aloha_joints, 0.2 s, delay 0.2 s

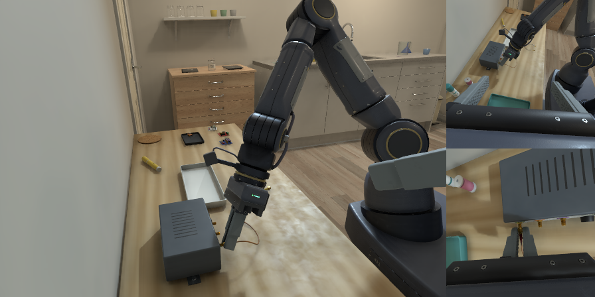R joints 26 26 33 121 121 -20 57, 474 -158 48, 43 26 -86, -5 -95 -31, 7. L joints -1 0 1 98 36 82 93, 375 112 332, 2 -83 -56, -99 -8 8, 110. Torso joints 448. Camera 606 258 431, -27 -88 -39, -95 30 -3
[-0.009, 0.003, 0.011, 1.710, 0.635, 1.423, 1.615, 1.00, 0.459, 0.451, 0.581, 2.104, 2.111, -0.353, 0.991, 0.07, 0.448]

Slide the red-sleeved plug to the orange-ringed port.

[-0.010, 0.001, 0.011, 1.707, 0.636, 1.426, 1.618, 1.00, -0.027, 0.571, 0.397, 2.028, 1.785, -0.929, 1.336, 0.00, 0.447]
